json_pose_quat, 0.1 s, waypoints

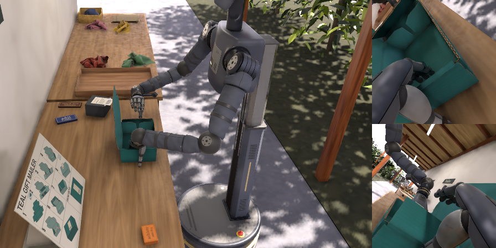R 459 -107 119, 7 82 -56, -2 57 82, 96, tips 15 -12 123, 21 105 124, 4 105 126, -12 106 122, -28 103 103. L 484 119 16, 8 -2 -100, 5 100 -1, 91, tips 15 6 125, 21 -100 125, 4 -100 125, -12 -99 121, -28 -98 106. Base. Camera 565 1479 1062, -18 -83 -53, -98 19 5
{"right": {"position": [0.459, -0.107, 0.119], "rotation": [0.034, 0.009, 0.884, 0.466], "gripper": 0.096, "thumb": [0.015, -0.012, 0.123], "index": [0.021, 0.105, 0.124], "middle": [0.004, 0.105, 0.126], "ring": [-0.012, 0.106, 0.122], "little": [-0.028, 0.103, 0.103]}, "left": {"position": [0.484, 0.119, 0.016], "rotation": [0.041, 0.023, 0.999, -0.008], "gripper": 0.091, "thumb": [0.015, 0.006, 0.125], "index": [0.021, -0.100, 0.125], "middle": [0.004, -0.100, 0.125], "ring": [-0.012, -0.099, 0.121], "little": [-0.028, -0.098, 0.106]}, "base": [0.000, 0.000, 0.000]}

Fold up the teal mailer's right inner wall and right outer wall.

{"right": {"position": [0.461, -0.107, 0.117], "rotation": [0.033, 0.010, 0.884, 0.467], "thumb": [0.016, -0.007, 0.124], "index": [0.021, 0.105, 0.125], "ring": [-0.012, 0.105, 0.122], "little": [-0.028, 0.104, 0.103]}, "left": {"position": [0.483, 0.120, -0.001], "rotation": [0.035, 0.023, 0.999, 0.018], "gripper": 0.095, "thumb": [0.015, 0.006, 0.124], "index": [0.021, -0.099, 0.125], "middle": [0.002, -0.107, 0.126], "little": [-0.028, -0.099, 0.105]}}
